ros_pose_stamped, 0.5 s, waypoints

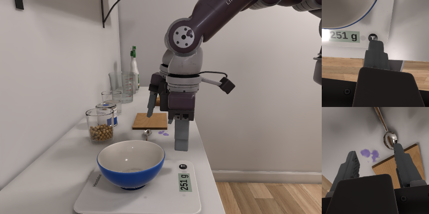R 632 -70 73, 22 -5 -97, 95 -20 23, 56. L 579 121 72, 0 -1 -100, -13 -99 0, 0. Camera 606 557 285, 4 -96 -28, -100 -4 0
right_pose: {position: {x: 0.6320, y: -0.0697, z: 0.0732}, orientation: {x: 0.772, y: 0.625, z: 0.069, w: 0.091}}
right_gripper: {position: 0.0560}
left_pose: {position: {x: 0.5785, y: 0.1208, z: 0.0718}, orientation: {x: 0.998, y: -0.064, z: 0.002, w: 0.002}}
left_gripper: {position: 0.0000}

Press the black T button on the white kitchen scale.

right_pose: {position: {x: 0.6589, y: -0.0457, z: 0.0686}, orientation: {x: 0.687, y: 0.714, z: 0.099, w: 0.096}}
left_pose: {position: {x: 0.5788, y: 0.1207, z: 0.0717}, orientation: {x: 0.998, y: -0.063, z: 0.003, w: 0.003}}
